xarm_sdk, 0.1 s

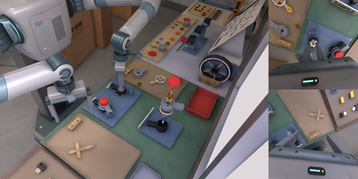R 488 -240 948, 0 0 -100, -60 -80 0, 128. L 501 74 885, 0 1 -100, 50 -87 0, 21. Base. Camera 941 -518 1642, -35 58 -74, 83 55 4
right.set_servo_cartesian([488.1, -239.5, 948.2, -179.9, -0.1, -36.8])
right.set_gripper_position(850)
left.set_servo_cartesian([501.1, 73.9, 885.3, -179.7, -0.2, 30.0])
left.set_gripper_position(140)
base.move(0.0, 0.0, 0.0)

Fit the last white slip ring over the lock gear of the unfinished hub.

right.set_servo_cartesian([488.1, -239.5, 948.1, -179.9, -0.1, -36.8])
left.set_servo_cartesian([525.0, 115.6, 898.6, -179.7, -0.1, 28.0])
